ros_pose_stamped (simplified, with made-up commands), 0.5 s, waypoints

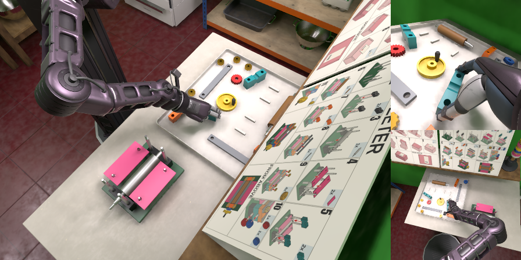R 423 -272 39, 12 40 -91, 96 -27 0, 81, tips 13 -6 104, 20 88 104, 6 87 105, -8 34 54, -18 33 49. Base. Camera 489 -757 802, -10 47 -88, 99 13 -4
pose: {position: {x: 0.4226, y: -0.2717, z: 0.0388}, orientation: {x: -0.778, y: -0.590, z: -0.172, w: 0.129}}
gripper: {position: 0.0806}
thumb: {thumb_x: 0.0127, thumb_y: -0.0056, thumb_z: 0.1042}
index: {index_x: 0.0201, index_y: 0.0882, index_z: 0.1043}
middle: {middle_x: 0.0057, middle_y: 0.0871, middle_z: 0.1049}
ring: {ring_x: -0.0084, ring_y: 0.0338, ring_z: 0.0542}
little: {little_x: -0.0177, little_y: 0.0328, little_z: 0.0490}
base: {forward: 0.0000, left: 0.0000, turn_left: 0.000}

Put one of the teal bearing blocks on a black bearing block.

pose: {position: {x: 0.4104, y: -0.2903, z: 0.0938}, orientation: {x: -0.784, y: -0.583, z: -0.173, w: 0.128}}
gripper: {position: 0.0657}
thumb: {thumb_x: 0.0125, thumb_y: 0.0133, thumb_z: 0.1063}
index: {index_x: 0.0199, index_y: 0.0789, index_z: 0.1071}
middle: {middle_x: 0.0057, middle_y: 0.0755, middle_z: 0.1060}
ring: {ring_x: -0.0084, ring_y: 0.0338, ring_z: 0.0509}
little: {little_x: -0.0172, little_y: 0.0328, little_z: 0.0451}
base: {forward: 0.0000, left: 0.0001, turn_left: 0.000}
